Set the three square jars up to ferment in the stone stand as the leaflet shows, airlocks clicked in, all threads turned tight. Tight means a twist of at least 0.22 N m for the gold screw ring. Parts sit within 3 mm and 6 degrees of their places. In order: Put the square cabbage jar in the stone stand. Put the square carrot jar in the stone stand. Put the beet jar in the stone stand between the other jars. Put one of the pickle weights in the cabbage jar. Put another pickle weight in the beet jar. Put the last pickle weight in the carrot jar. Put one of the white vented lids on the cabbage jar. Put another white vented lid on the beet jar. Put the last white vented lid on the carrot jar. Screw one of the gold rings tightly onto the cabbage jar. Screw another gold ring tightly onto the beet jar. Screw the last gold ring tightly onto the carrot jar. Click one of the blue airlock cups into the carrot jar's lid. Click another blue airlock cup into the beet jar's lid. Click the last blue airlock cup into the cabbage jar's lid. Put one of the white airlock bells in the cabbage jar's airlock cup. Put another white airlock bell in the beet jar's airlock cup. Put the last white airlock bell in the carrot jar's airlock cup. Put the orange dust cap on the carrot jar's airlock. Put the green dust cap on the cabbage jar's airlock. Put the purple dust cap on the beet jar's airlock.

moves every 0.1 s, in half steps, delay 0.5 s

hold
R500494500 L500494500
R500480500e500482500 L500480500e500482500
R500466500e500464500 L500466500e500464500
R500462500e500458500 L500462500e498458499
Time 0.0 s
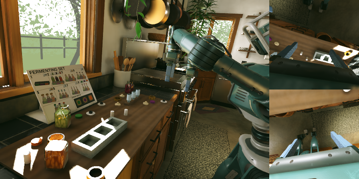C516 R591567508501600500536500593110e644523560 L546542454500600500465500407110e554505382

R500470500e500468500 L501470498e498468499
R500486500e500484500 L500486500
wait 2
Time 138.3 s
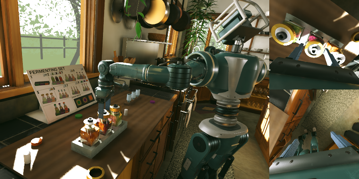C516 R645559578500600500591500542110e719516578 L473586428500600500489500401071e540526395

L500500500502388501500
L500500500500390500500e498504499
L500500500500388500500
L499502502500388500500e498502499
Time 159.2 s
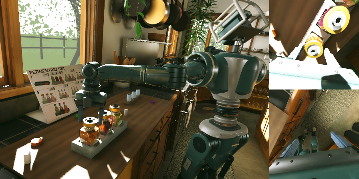C516 R645559578500600500591500542110e719516578 L463587405501600500599499512071e536526397

L500500500500388500500e500502500
L500500500499388502500
L500502500499388502500
L500500500500388500500e503498500
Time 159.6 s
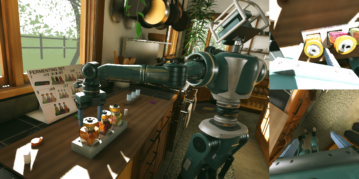C516 R645559578500600500591500542110e719516578 L463587406500600499557500582071e536526397

L500500500500388500500
L498500499499390502500
L498500499499390502500e500498500
L500500500500388500500
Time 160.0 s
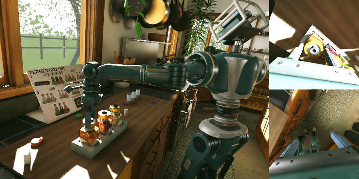C516 R645559578500600500591500542110e719516578 L463587406500600499478501597071e536526397

L500500500500388500500e499498502
L500500500499388502500
L500500500499390502500e504500498
L501500498500388500500
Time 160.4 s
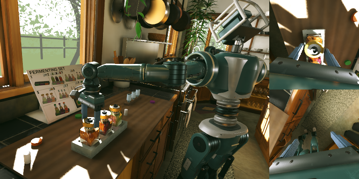C516 R645559578500600500591500542110e719516578 L463587406500600499413501549071e536525398

L500502500502390501500
L500500500500426500500e503500500
L500498500500470500500
L500500500
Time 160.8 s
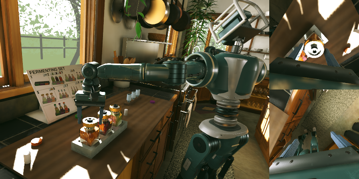C516 R645559578500600500591500542110e719516578 L463587406500600499405500468071e536525398

hold
hold
L500500500500500500478
hold
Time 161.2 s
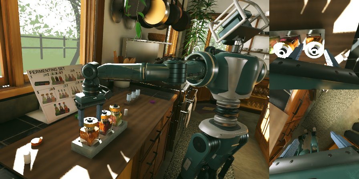C516 R645559578500600500591500542110e719516578 L463587406500600500436500423071e536524398

hold
hold
hold
hold
L500500500500542500500
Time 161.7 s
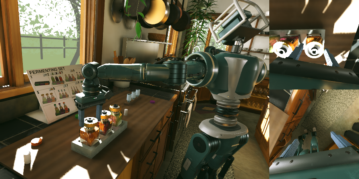C516 R645559578500600500591500542110e719516578 L463587405500600500436500423061e536524398

L500500500500586500500
L500500503500600500500e501508498
L500500503500602500500
L502500501500602500500
L502500501501602498500e500502500
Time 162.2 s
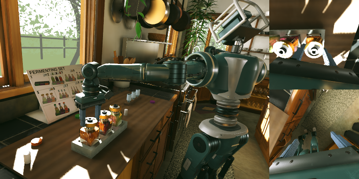C516 R645559578500600500591500542110e719516578 L463587405500600500433500426059e536524398

L502500501501602498500
L500500503501600498500e496506502
L502500501500602497500
L502500501498602499500
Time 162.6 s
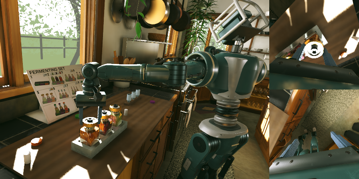C516 R645559577500600500591500543110e719516578 L463587405500600499400500491059e536525397

L502500501500602500500e498504499
L500500500501602498500
L500500500500602497500
L502500501498602499500e497504500
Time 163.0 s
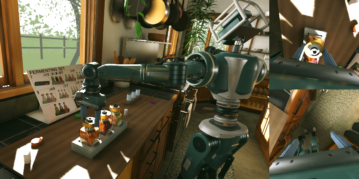C516 R645559577500600500591500542110e719516578 L463587405500600500421500562059e536525398

L502500501500602500500
L501500498501602498500
L500500500501602498500e500506500
L500498500500602500500
